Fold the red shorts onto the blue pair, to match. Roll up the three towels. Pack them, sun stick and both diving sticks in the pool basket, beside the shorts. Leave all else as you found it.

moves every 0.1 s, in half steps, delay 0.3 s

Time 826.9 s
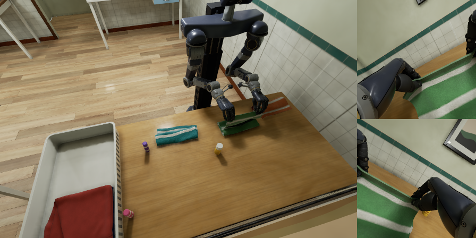C553 R580701402533580449522441422000t514540625i523550626m506554627r488547622l472549609e519715504 L622701414500580439478559578000t515462625i521448626m502448626r487453622l472451610e612715533

R498466502507502503500 L498468502507502503500
R498468502507502503500 L498468502507502503500
R498468502506500501500 L498468502507500503500
R498468502506500501500 L500468502506500501500
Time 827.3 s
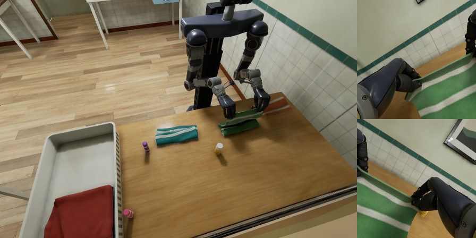C553 R579694402531583453523446419000t514540625i523551626m506554627r488547622l472549609e521717495 L622694414498582443478555581000t515462625i521448626m502448626r487453622l472451610e629716523

R498468502507500503500 L498468502506500501500
R498468502505500503500 L498468502507500503500
R498468502504500501500 L498468502507500503500
R498470502506500501500 L498470502504500501500
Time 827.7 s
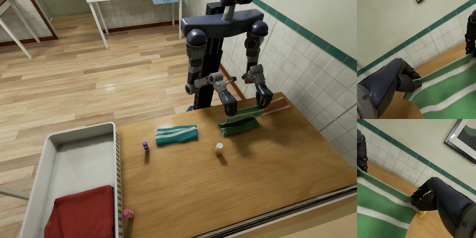C553 R579687402530585457523450416000t514540625i523551626m506554627r488547622l472549609e523716484 L621687414497585448477550583000t515462625i521448626m502448626r487453622l472451610e645713511

R498480502 L498480502
hold
hold
hold
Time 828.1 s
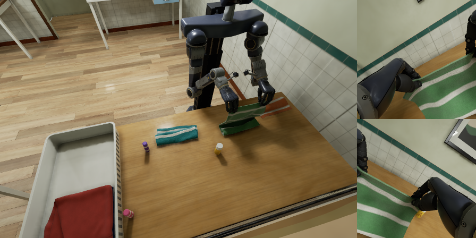C553 R579682403529587460523453415000t514540625i523551626m506554627r488547622l472549609e526715475 L621682414496587450476547585000t514462625i521448626m502448626r487453622l472451610e652709501

hold
hold
L501498504
hold
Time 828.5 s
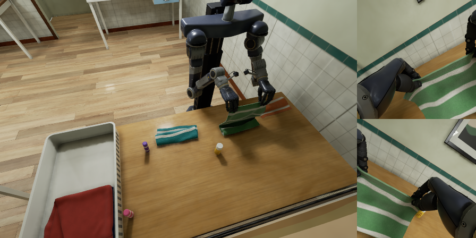C553 R579682403529587460523453415000t514540625i523551626m506554627r488547622l472549609e526715474 L621682414496587450476547585000t514462625i521448626m502448626r487453622l472451610e652709501

hold
hold
L498500502
hold
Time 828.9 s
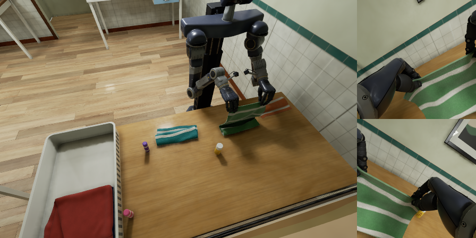C553 R579682403529587460523453415000t514540625i523551626m506554627r488547622l472549609e526715475 L621682415496587450476547585000t514462625i521448626m502448626r487453622l472451610e652709501

hold
hold
hold
hold
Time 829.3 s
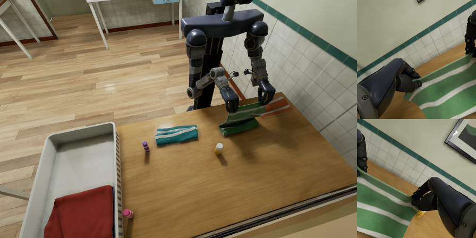C553 R579682403529587460523453415000t514540625i523551626m506554627r488547622l472549609e526715475 L621682415496587450476547585000t514462625i521448626m502448626r487453622l472451610e651709501

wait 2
R500486500 L500486500e518486478
R501474496500498500500 L500474500502498500500e526476460
R503476493500496500500 L500474498
R500484492500496500500 L499484496502498500500
R500492490502498502500 L501494494
R503502485 L502502489502498502500
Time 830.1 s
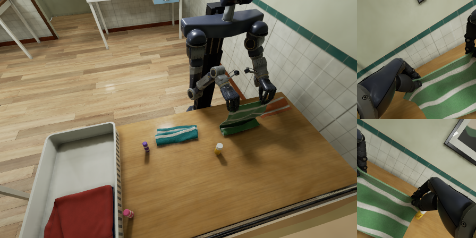C553 R579678402530587460525453415000t514540625i523551626m506554627r488547622l472549609e527713469 L621678414496587451476547585000t514462625i521448626m502448626r487453622l472451610e655705495

R506512480504500501500 L504512481504498501500
R507518476 L507518476504500501500
R507520474504500501500 L507522474504500501500
R505522476504500501500 L507522474504500501500
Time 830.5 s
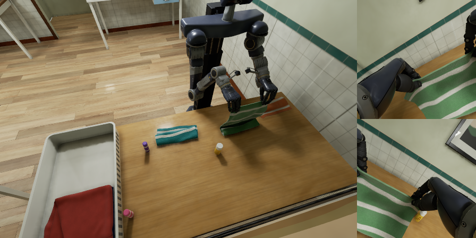C553 R580679398529588463526455414000t514540625i523551626m506554627r488547622l472549609e528712466 L622678411496588453474545586000t514462625i521448626m502448626r487453622l472451610e656704493

R505520476504500501500 L505520476504500501500
R506520478504500501500 L506518480505500503500
R506520480504500501500 L506520480505500503500
R504520481504500501500 L506520480504500501500
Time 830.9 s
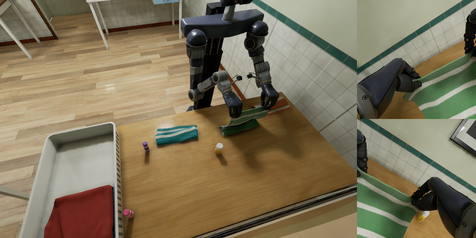C553 R582684392528590466526459413000t514540625i523551626m506554627r488547622l472549609e528711465 L624684405496590456474541587000t514462625i521448626m502448626r487453622l472451610e656704493

R504520481504500501500 L504520481504500501500
R504520481506500501500 L504520481504500501500
R504522483506500501500 L506522482506500501500
R505520485504500501500 L505522485504500501500e507494496
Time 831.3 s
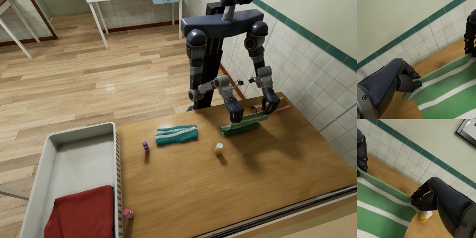C553 R583688387527591469527462411000t514540625i523551626m506554627r488547622l472549609e528711464 L625688400494591460473537589000t514462625i521448626m502448626r487453622l472451610e656704492

R502512491 L502512491502500502500e506496499
hold
R498500502
hold
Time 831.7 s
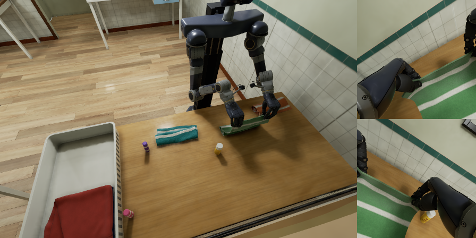C553 R584693384527592473527466410000t514540625i523551626m506554627r488547622l472549609e528711463 L626693397493593463473534590000t514462625i521448626m502448626r487453622l472451610e656703492

hold
hold
hold
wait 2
R501498496502500502500 L501500496
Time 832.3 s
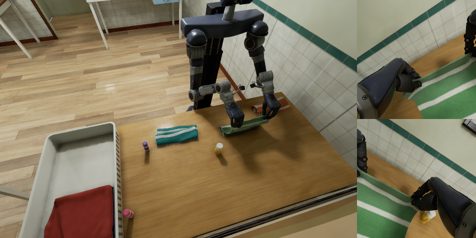C553 R584693384527592473527466410000t514540625i523551626m506554627r488547622l472549609e528711463 L626693397493593463473534590000t514462625i521448626m502448626r487453622l472451610e656703491

R504500489 L504502489502498502500
R505502485502500502500 L505502485
R503502485 L503502485502498500500
R503500487502498500500 L501502487502498500500
R503502487502498502500 L504502489502500502500
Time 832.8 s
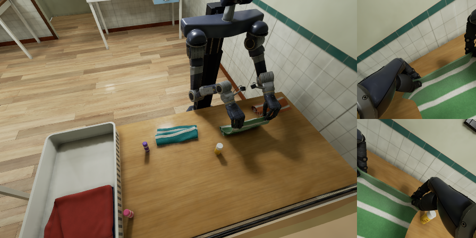C553 R585693381526593474528467410000t514540625i523551626m506554627r488547622l472549609e529709460 L627693394493593464472533590000t514462625i521448626m502448626r487453622l472451610e657702490

R503502485502500502500 L503502487502500502500
R503502485 L503502487502498502500
R503500485502498500500 L503500487502498500500
R503500487502498502500 L503500487502498500500
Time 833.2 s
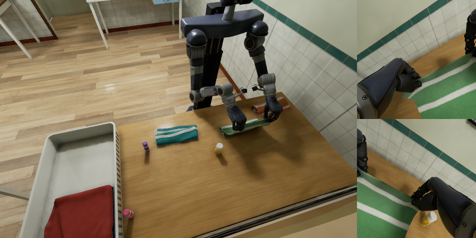C553 R585694378525594476529469409000t515540625i523551626m506554627r488547622l472549609e529708458 L628694391492594466471531591000t514462625i521448626m502448626r487453622l472451610e657701487

R503500493 L503500493
hold
R498498502
hold
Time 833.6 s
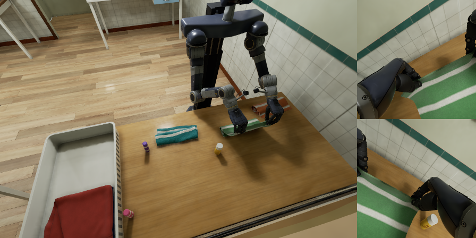C553 R586695375525594478530471409000t515540625i523551626m506554627r488547622l472549609e530707455 L628695388493594467470529591000t514462625i521448626m502448626r487453622l472451610e657699485

hold
hold
hold
R496490511498500498500 L497492513
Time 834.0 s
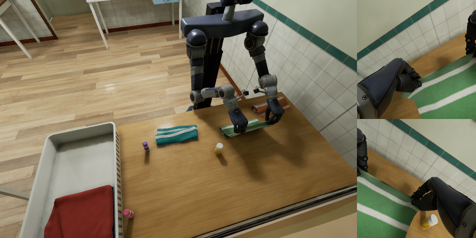C553 R586694375525594478530471409000t515540625i523551626m506554627r488547622l472549609e530707455 L629695388493594467470529591000t514462625i521448626m502448626r487453622l472451610e657699485

R493482522 L493482522498500498500
R491480526496500499500 L493478526496500499500
R493480526495500497500 L493480526496500499500
R495480524495500497500 L493480524496500499500
